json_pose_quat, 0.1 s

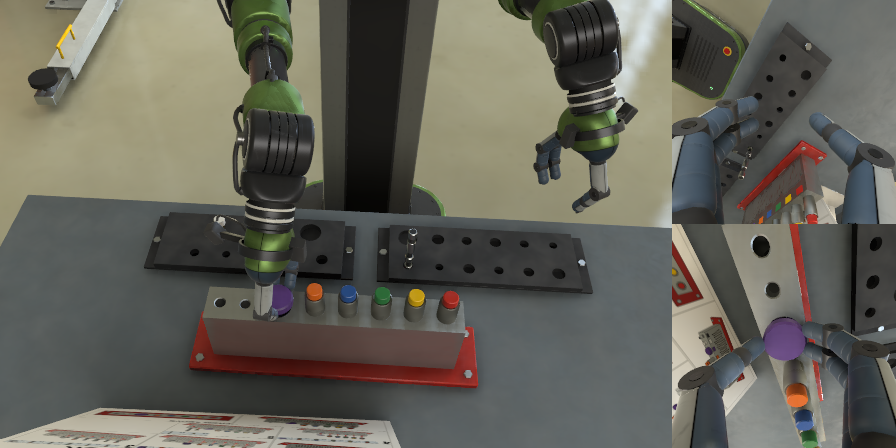R 637 -122 147, -2 0 -100, -99 14 2, 36, tips 0 -27 145, 12 26 146, -12 26 146. L 442 292 187, 0 0 -100, 87 49 0, 50, tips 0 34 146, 12 -33 147, -12 -33 147. Base. Camera 1093 -9 861, -64 -4 -77, -7 100 0
{"right": {"position": [0.637, -0.122, 0.147], "rotation": [0.006, 0.654, -0.756, -0.007], "gripper": 0.036, "thumb": [0.000, -0.027, 0.145], "index": [0.012, 0.026, 0.146], "middle": [-0.012, 0.026, 0.146]}, "left": {"position": [0.442, 0.292, 0.187], "rotation": [0.002, 0.504, 0.863, -0.001], "gripper": 0.050, "thumb": [0.000, 0.034, 0.146], "index": [0.012, -0.033, 0.147], "middle": [-0.012, -0.033, 0.147]}, "base": [0.000, 0.000, 0.000]}

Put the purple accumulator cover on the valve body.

{"right": {"position": [0.636, -0.123, 0.145], "gripper": 0.021, "thumb": [0.000, -0.016, 0.141], "index": [0.012, 0.015, 0.144], "middle": [-0.012, 0.016, 0.143]}, "left": {"index": [0.012, -0.033, 0.146]}}
